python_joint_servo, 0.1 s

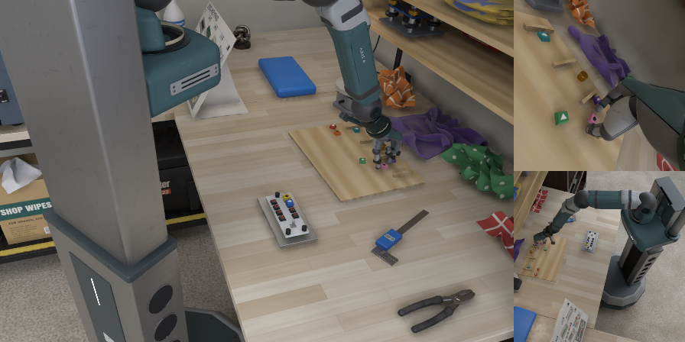R joints 26 90 67 -14 -7, 628 -259 25, -3 -7 -100, 94 -34 0, 17, tips 15 24 124, 16 68 125, 6 44 70. Torso joints 860. Base. Camera -430 -616 761, 64 49 -59, 62 -79 2
arm.servo_j([0.446, 1.571, 1.172, -0.250, -0.124])
arm.gripper.move(0.017)
arm.move_thumb(0.015, 0.024, 0.124)
arm.move_index(0.016, 0.068, 0.125)
arm.move_middle(0.006, 0.044, 0.070)
torso.move(0.860)
base.move(0.000, 0.000, 0.000)

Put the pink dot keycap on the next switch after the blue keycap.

arm.servo_j([0.447, 1.571, 1.172, -0.248, -0.083])
arm.gripper.move(0.020)
arm.move_thumb(0.015, 0.023, 0.124)
arm.move_index(0.016, 0.071, 0.125)
arm.move_middle(0.006, 0.044, 0.072)
